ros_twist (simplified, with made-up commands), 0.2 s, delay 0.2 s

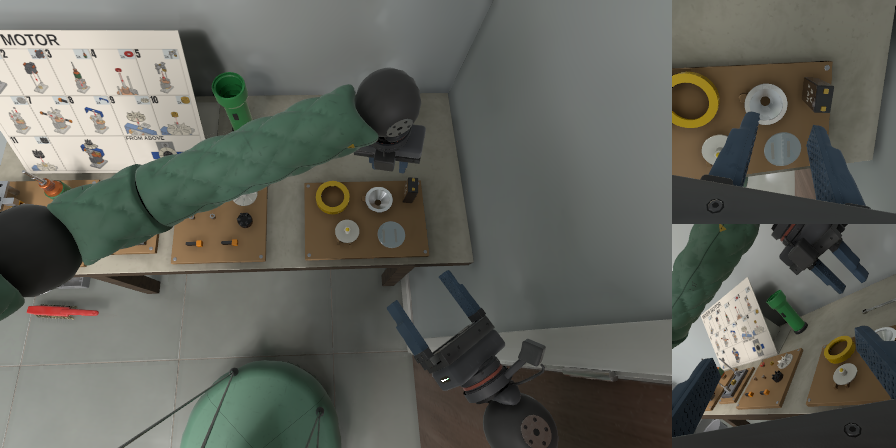R 412 -340 236, 82 57 -7, 49 -76 -43, 110. L 662 -298 166, 8 -17 -98, -17 -97 15, 40. Camera 332 -200 789, 31 -1 -95, 5 -100 2

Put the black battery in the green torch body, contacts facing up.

right_twist: {linear: {x: 0.001, y: 0.000, z: -0.001}, angular: {x: 0.00, y: 0.00, z: 0.00}}
right_gripper: {position: 0.110}
left_twist: {linear: {x: 0.009, y: -0.085, z: -0.107}, angular: {x: 0.27, y: 0.12, z: 0.23}}
left_gripper: {position: 0.040}
